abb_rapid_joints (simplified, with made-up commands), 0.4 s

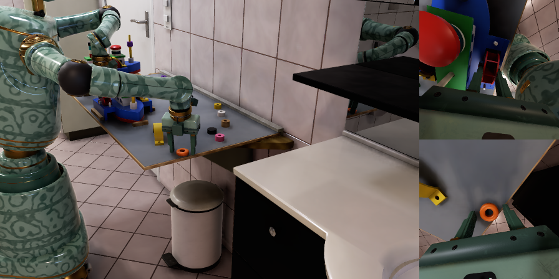R joints 117 82 -113 90 -107 85 -72, 491 -513 788, 8 11 -99, 81 -58 0, 59. L joints 118 1 -97 117 -111 94 5, 332 -53 858, 0 0 -100, -99 -14 0, 27. Torso joints 181. Base. Camera 100 -1590 1331, 38 83 -40, 91 -40 2
T_ROB_R: MoveAbsJ [116.8,81.7,-113.5,90.4,-107.3,85.1,-72.5], v10, fine, tool0;
T_ROB_R: g_MoveTo 59.2;
T_ROB_L: MoveAbsJ [118.0,0.8,-96.6,117.4,-110.8,94.2,5.1], v10, fine, tool0;
T_ROB_L: g_MoveTo 27.1;
Set_torso [181.4];
Set_base [0.0,0.0,0.0];

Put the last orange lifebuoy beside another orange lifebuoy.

T_ROB_R: MoveAbsJ [116.8,81.8,-113.4,90.6,-107.5,85.0,-72.3], v10, fine, tool0;
T_ROB_R: g_MoveTo 35.5;
T_ROB_L: MoveAbsJ [117.9,0.8,-96.7,117.3,-110.8,94.2,5.0], v10, fine, tool0;
T_ROB_L: g_MoveTo 56.3;
Set_base [0.1,0.0,0.0];
